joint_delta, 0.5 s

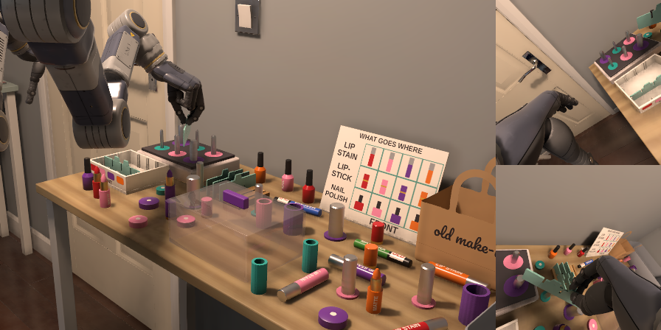R joints -39 45 -4 69 -40 -109 75, 522 15 180, 3 -4 -100, 66 -75 5, 0, tips 15 40 124, 24 53 125, 7 54 125, -10 42 56, -22 42 51. L joints 28 17 18 119 22 -107 -35, 382 379 192, 0 0 -100, -100 0 0, 96, tips 15 12 123, 21 -106 124, 4 -106 125, -13 -107 122, -28 -104 102. Torso joints 648. Base. Camera -341 -1016 539, 68 65 -33, 70 -72 2

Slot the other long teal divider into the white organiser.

R460478454528548579398501t502515494i498491496m499493496r500500500l500500500
